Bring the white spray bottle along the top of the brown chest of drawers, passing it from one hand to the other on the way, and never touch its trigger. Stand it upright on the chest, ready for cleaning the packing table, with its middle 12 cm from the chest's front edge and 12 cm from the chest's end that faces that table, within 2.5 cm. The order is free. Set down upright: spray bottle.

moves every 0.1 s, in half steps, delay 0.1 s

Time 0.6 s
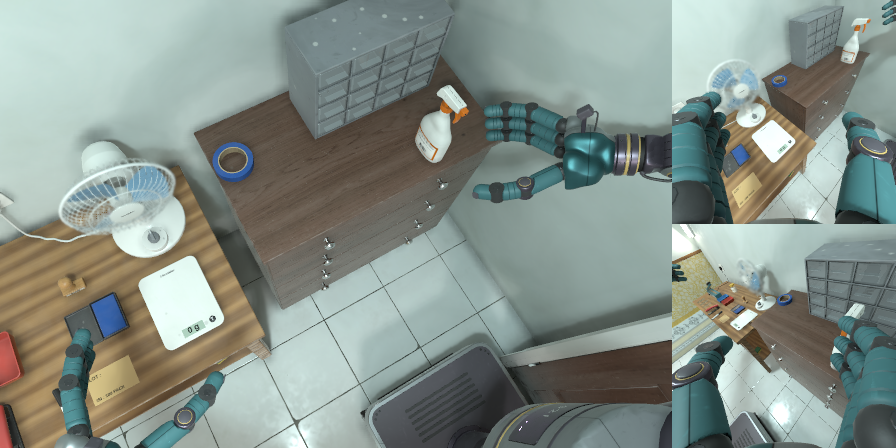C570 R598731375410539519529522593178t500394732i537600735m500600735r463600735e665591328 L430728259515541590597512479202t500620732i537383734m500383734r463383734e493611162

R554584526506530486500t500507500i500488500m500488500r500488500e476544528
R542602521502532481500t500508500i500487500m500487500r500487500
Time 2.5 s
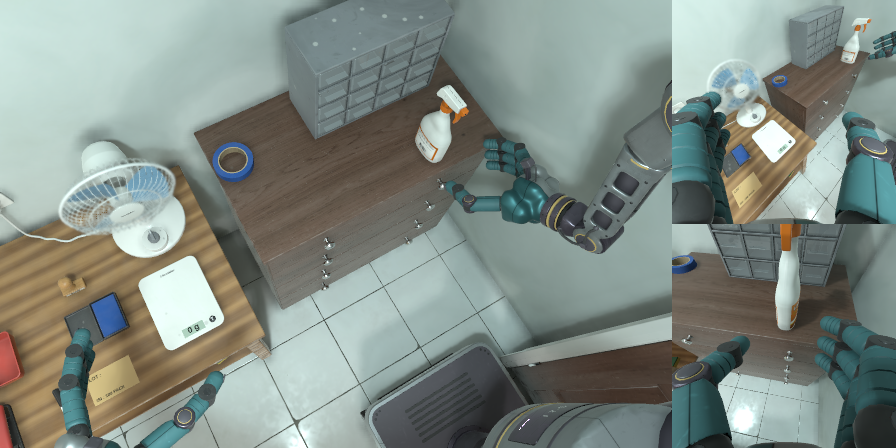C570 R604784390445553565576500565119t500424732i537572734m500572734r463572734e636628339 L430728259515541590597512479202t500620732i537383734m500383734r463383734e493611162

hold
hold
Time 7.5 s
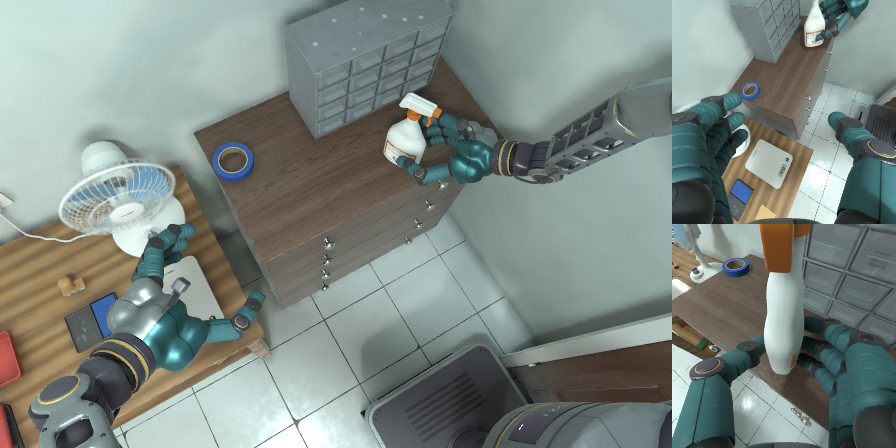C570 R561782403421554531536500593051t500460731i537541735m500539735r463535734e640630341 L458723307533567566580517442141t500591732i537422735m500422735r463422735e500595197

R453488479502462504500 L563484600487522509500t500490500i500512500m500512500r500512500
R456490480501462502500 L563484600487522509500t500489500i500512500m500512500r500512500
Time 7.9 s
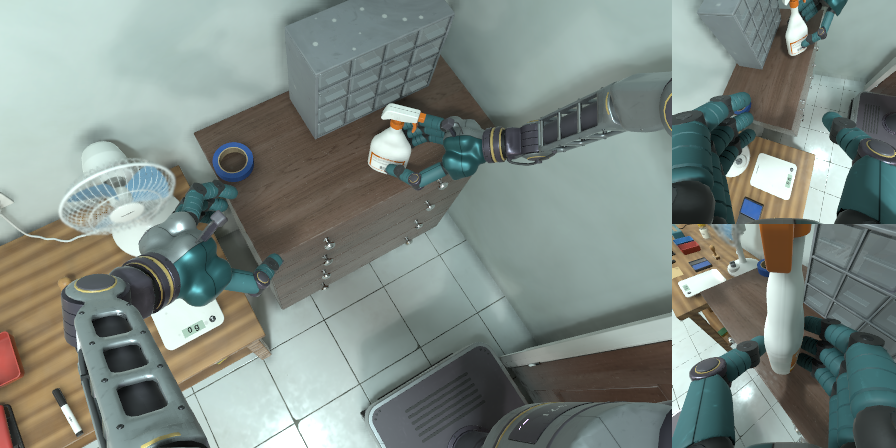C570 R552782399416554512514500599051t500460731i537541735m500539735r463535734e639634342 L469722325539574555570515430119t500582732i537435735m500435735r463435735e503596210

R451490478501464502500 L560486600488524506500t500489500i500512500m500512500r500512500
R451490478502464504500 L563486600489524505500t500489500i500511500m500511500r500511500
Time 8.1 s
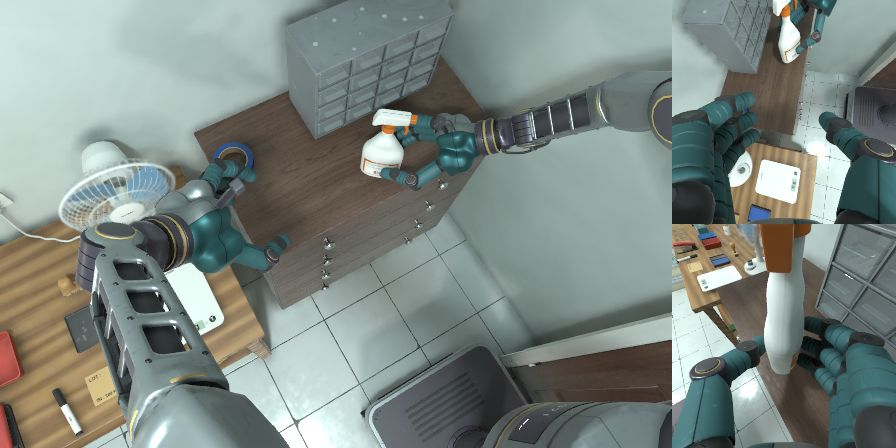C570 R546782395416554497497501600051t500460731i537541735m500539735r463535734e635640342 L476720337542578546562512422102t500574732i537444735m500444735r463444735e505599225

R453492479502464504500 L562484599489522505500t500488500i500505500m500505500r500505500
R458494479501466502500 L562484599489522505500t500488500i500504500m500504500r500504500
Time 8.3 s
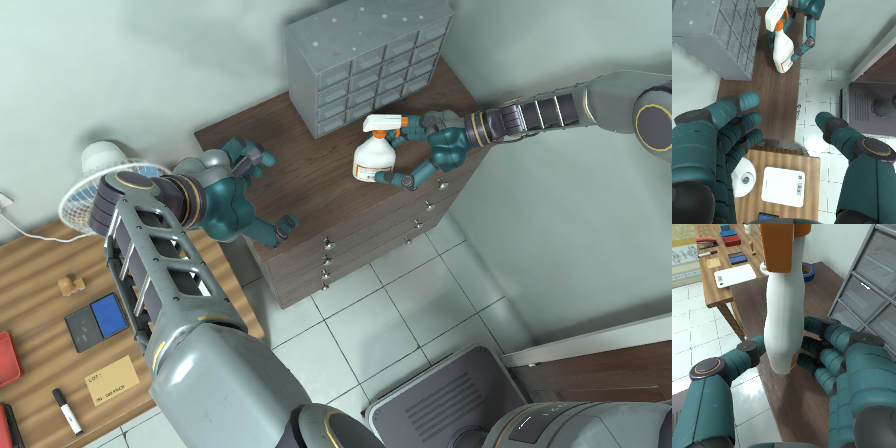C570 R542782393416554489487501599051t500460731i537541735m500539735r463535734e634642342 L480719345544580540556510418092t500569732i537449735m500449735r463449735e506601230

R459492481501470502500 L562486599489524505500t500488500
R462492483502476504500 L564490598491524505500t500488500
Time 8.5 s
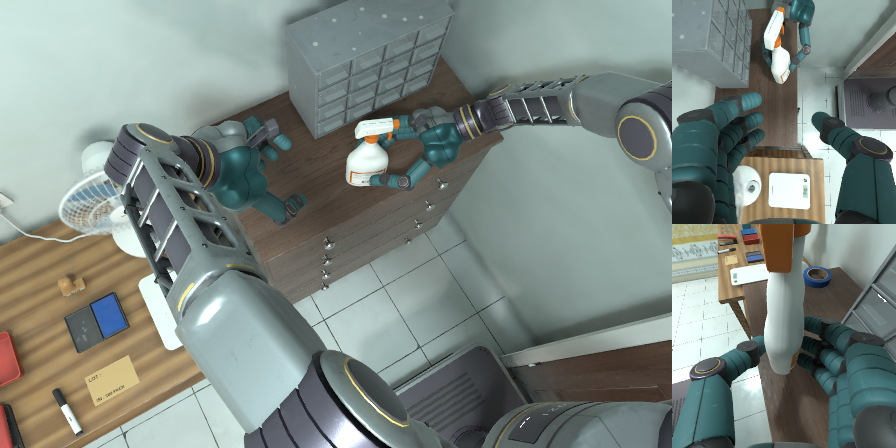C570 R537782391419554478474501596051t500460731i537541735m500539735r463535734e631648342 L486718354546582533549507413083t500562732i537451735m500451735r463451735e509606241

R469492484500480504500 L564494591492522502500t500498500i500503500m500503500r500503500
R478492487500484504500e484560495 L562500578494518501500t500493499i500506499m500506499r500506499
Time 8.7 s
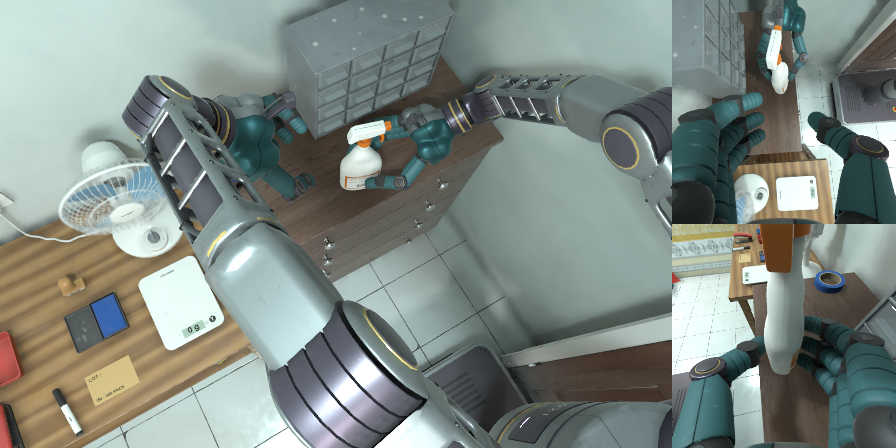C570 R532782389422554468463501593051t500460731i537541735m500539735r463535734e627656341 L493717367548585523539503408073t500554732i537452735m500452735r463452735e515618258

R484492490500488504500 L559506562496514502500t500496500i500501500m500501500r500501500
R492492493502494504500 L552516541t500493499i500502499m500502499r500502499
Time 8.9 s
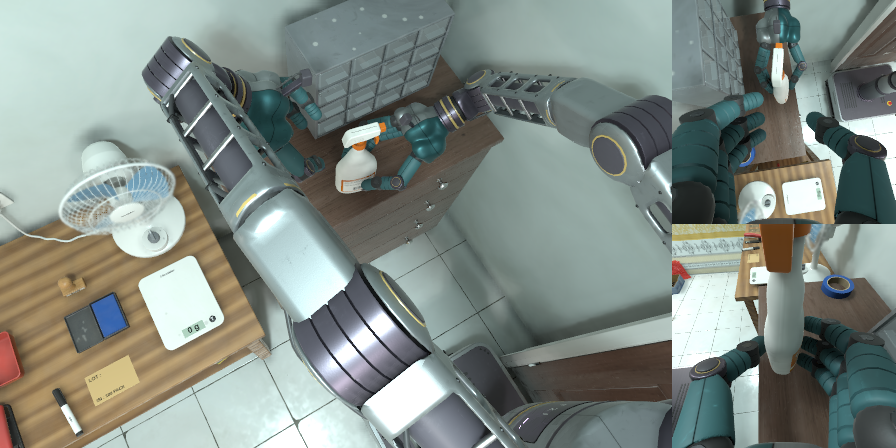C570 R531782388424554464458501591051t500460731i537541735m500539735r463535734e626658340 L498717373549585518534500406071t500554732i537455735m500455735r463455735e517623263

R498490496t500519494i500488497m500487497r500489497 L544518520500502500500t500498500i500497500m500497500r500497500
R503488496 L527512504
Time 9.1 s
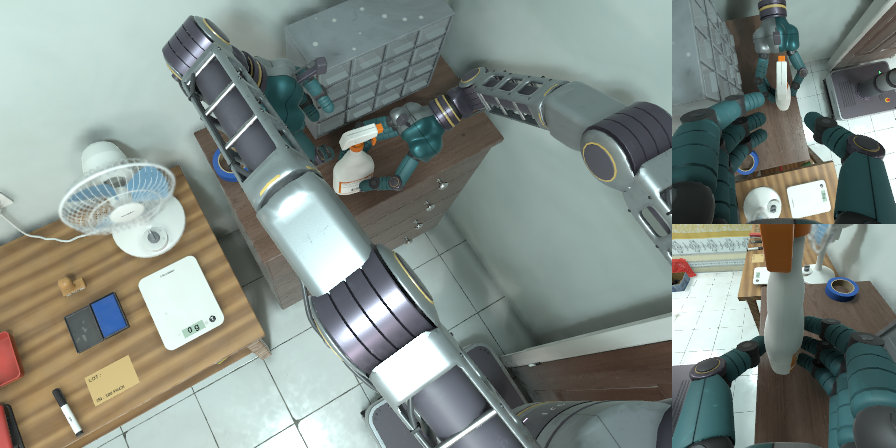C570 R529782387425554462455500589051t500460731i537541735m500539735r463535734e625661340 L503719378549586515531499405066t500550732i537455734m500455734r463455734e521628269

R503492496499502503500 L512504496
hold
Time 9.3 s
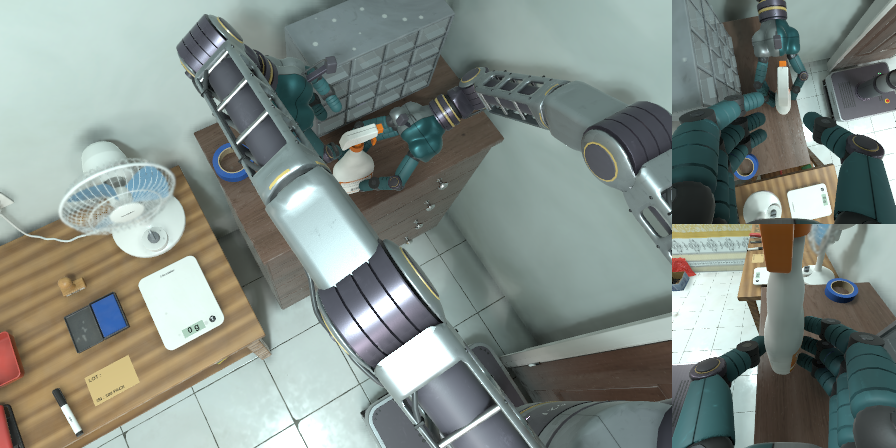C570 R529782387424553463456500590051t500460731i537541735m500539735r463535734e625660340 L506721379549586515531499405067t500549731i537454734m500454734r463454734e522628270

hold
hold
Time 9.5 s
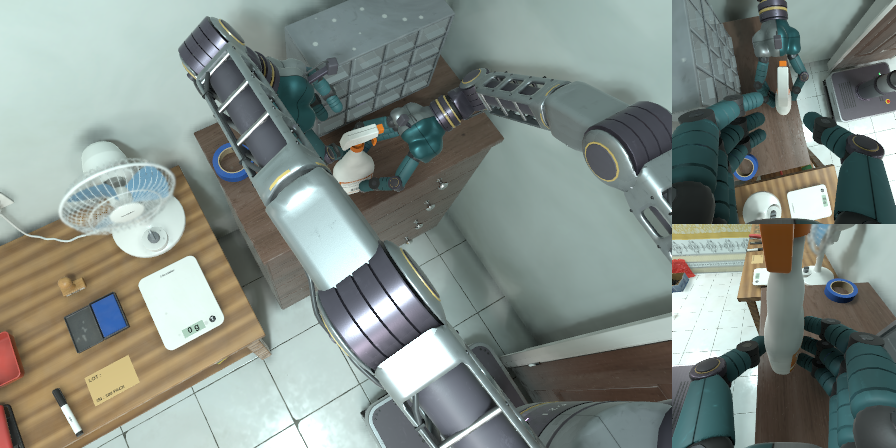C570 R529782387424553463456500590051t500460731i537541735m500539735r463535734e626661340 L506721379549586515531499405067t500549732i537453734m500453734r463453734e521628269

L503496496
R504490498
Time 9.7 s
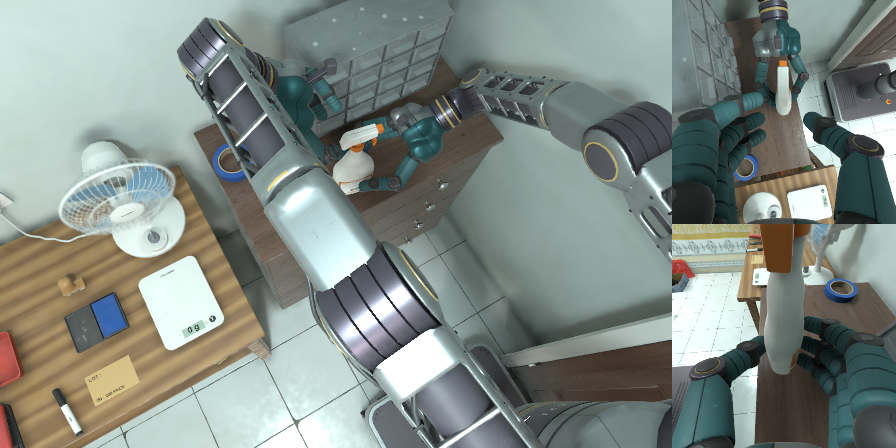C570 R529782387424553463456500590051t500460731i537541735m500539735r463535734e626661340 L506721379549586516531499405067t500549732i537453734m500453734r463453734e521628269

R503490496
R503490496
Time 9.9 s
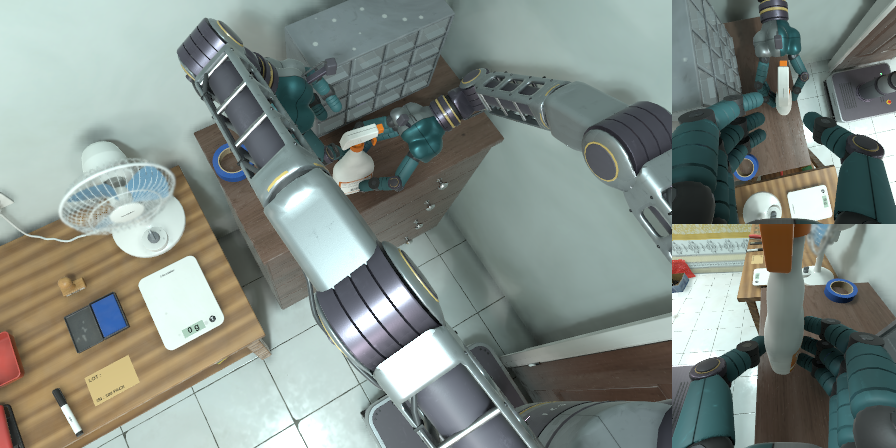C570 R529782387424553463456500590051t500460731i537541735m500539735r463535734e626660340 L506721379549586516531499405067t500549732i537453734m500453734r463453734e521628269

R500490496
hold
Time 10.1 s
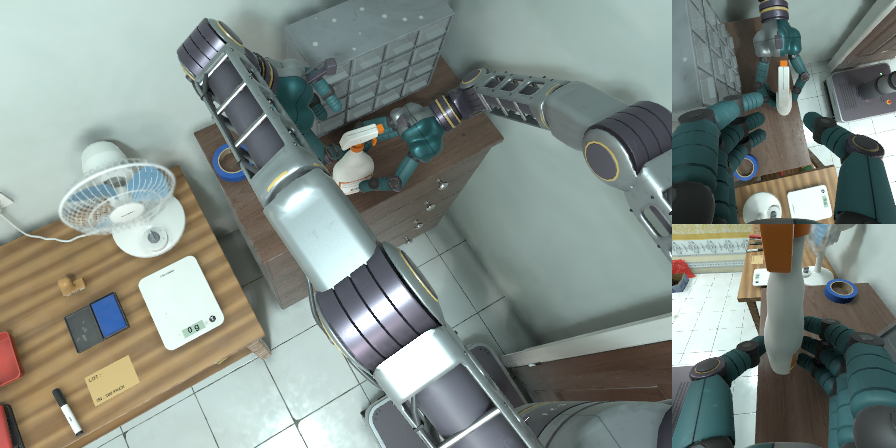C570 R529781387424553463456500590051t500460731i537541735m500539735r463535734e625660340 L506721379549586516531499405067t500549732i537453734m500453734r463453734e521628269

hold
hold
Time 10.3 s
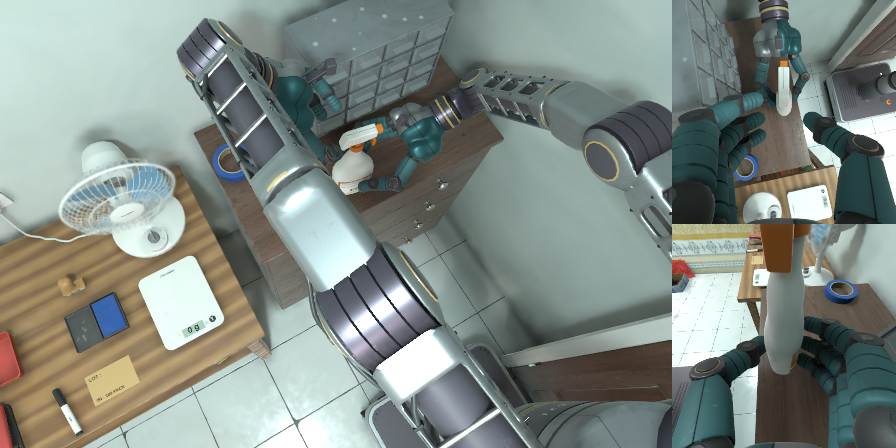C570 R529781387424553463456500590051t500460731i537541735m500539735r463535734e625660340 L506721379549586516531499405067t500549732i537453734m500453734r463453734e521628269

L519508502t500496500i500504500m500504500r500504500
L535520507
L551532512t500496500i500504500m500504500r500504500
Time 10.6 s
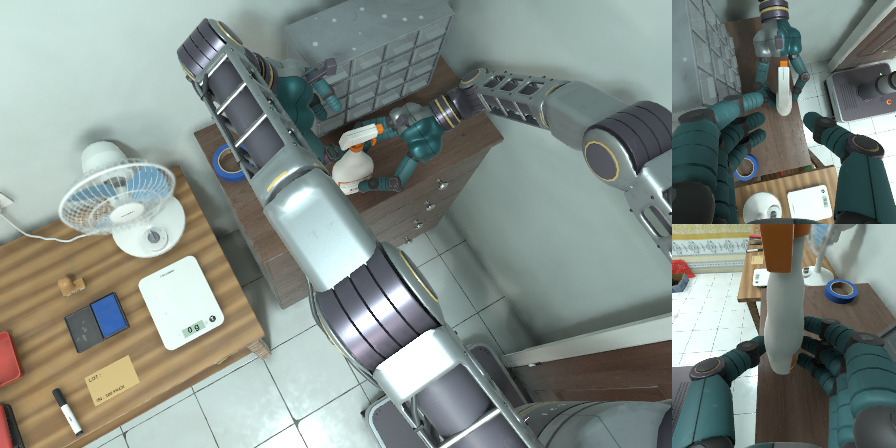C570 R529781387424553463456500590051t500460731i537541735m500539735r463535734e625660340 L508723379549586516531499405064t500548732i537455734m500455734r463455734e522627270

L555534515t500496500i500504500m500504500r500504500
R504492498 L555534515t500496500i500504500m500504500r500504500
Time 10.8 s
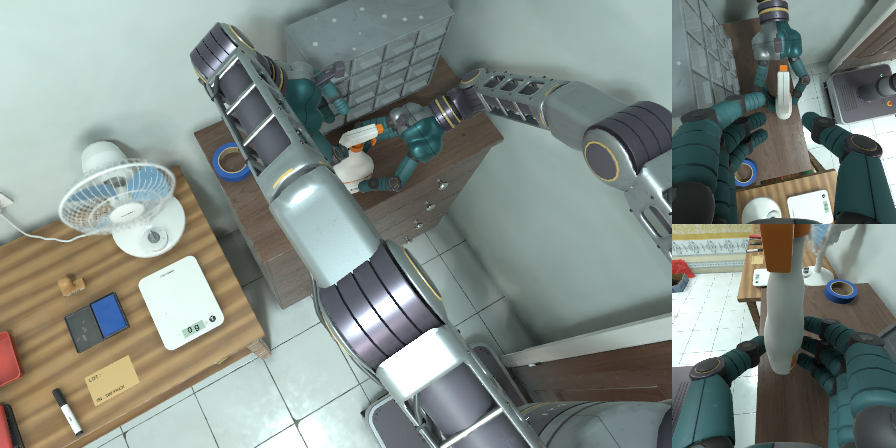C570 R529781387424553463456500590051t500460731i537541735m500539735r463535734e625660340 L512727381549586515531499405060t500545731i537457734m500457734r463457734e523627270

L548528511t500496500i500504500m500504500r500504500
L538522508t500496500i500504500m500504500r500504500
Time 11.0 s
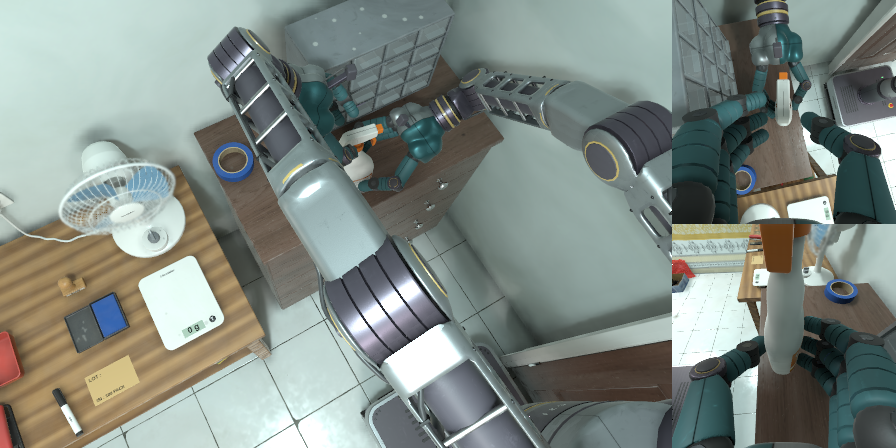C570 R529781387424553463456500590051t500460731i537541735m500539735r463535734e625660340 L517730382549586515531499405056t500543731i537459734m500459734r463459734e524626271

L528516506503498501500t500496500i500504500m500504500r500504500
L519508502t500496500i500504500m500504500r500504500
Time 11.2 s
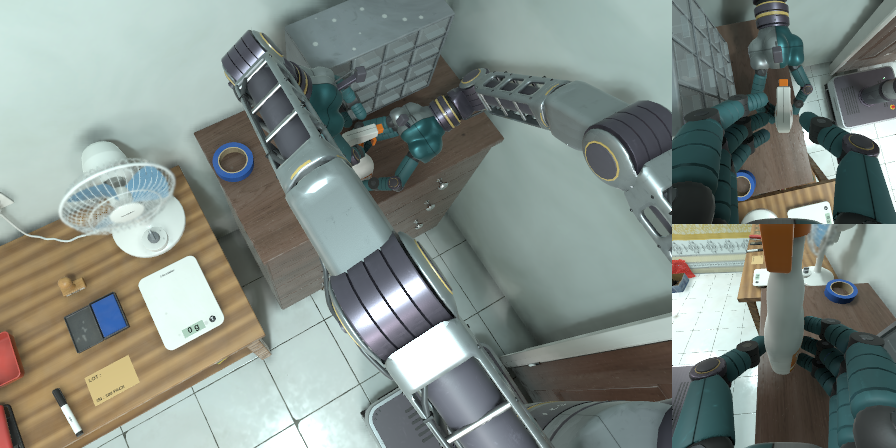C570 R529781387424553463456500590051t500460731i537541735m500539735r463535734e625660340 L520732384549586515531499405051t500541731i537462734m500462734r463462734e525626272

L508498498t500496500i500504500m500504500r500504500
Lt500496500i500504500m500504500r500504500
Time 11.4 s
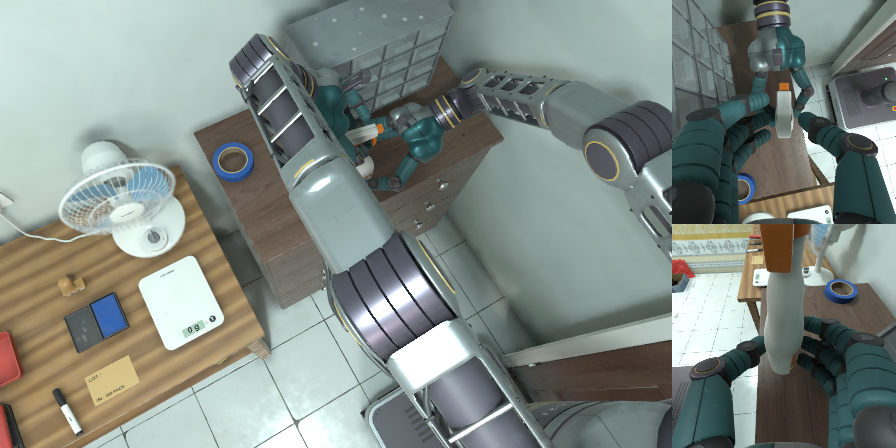C570 R529781387424553463456500590051t500460731i537541735m500539735r463535734e625660340 L523734384549586516532500405045t500538731i537465734m500465734r463465734e525625272

Lt500496500i500504500m500504500r500504500
Lt500496501i500504501m500504501r500504501
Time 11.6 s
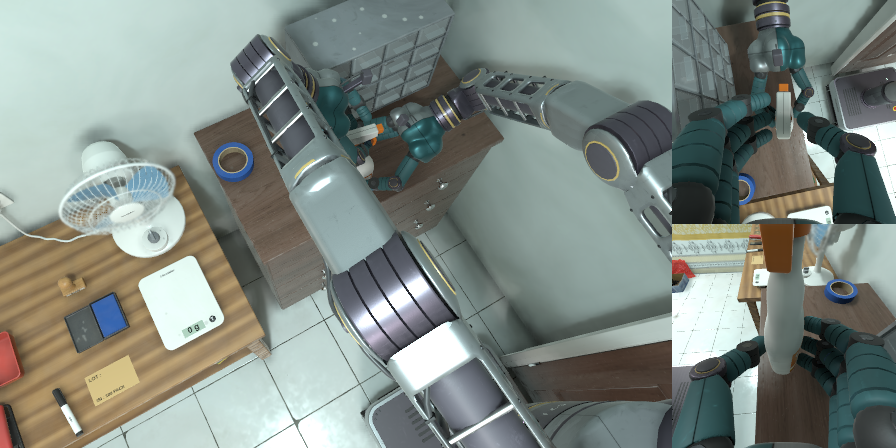C570 R529781387424553463456500590051t500460731i537541735m500539735r463535734e625660340 L522734384549586516532500405042t500537731i537466734m500466734r463466734e525625271

Lt500496501i500504501m500504501r500504501
Lt500496500i500504500m500504500r500504500
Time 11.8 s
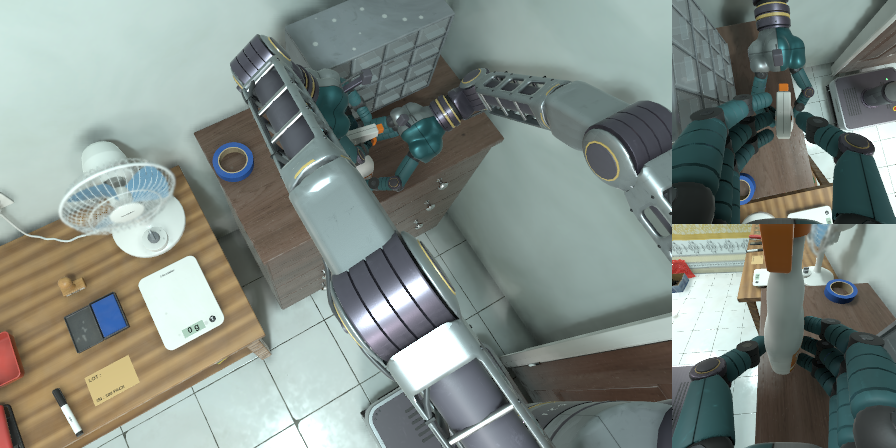C570 R529781387424553463456500590051t500460731i537541735m500539735r463535734e626660340 L522734384549586516532500405036t500534732i537469735m500469735r463469735e525625271

L503496496t500495500i500506500m500506500r500506500
Lt500495500i500506500m500506500r500506500
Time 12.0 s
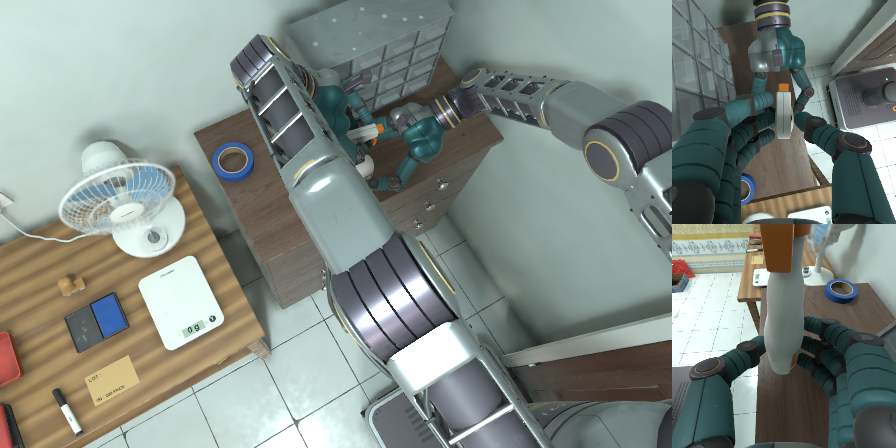C570 R529781387424553463456500590051t500460731i537541735m500539735r463535734e626660340 L522734384549586516532500405033t500532732i537471735m500471735r463471735e525625271

Lt500495500i500505500m500505500r500505500
Lt500495500i500506500m500506500r500506500
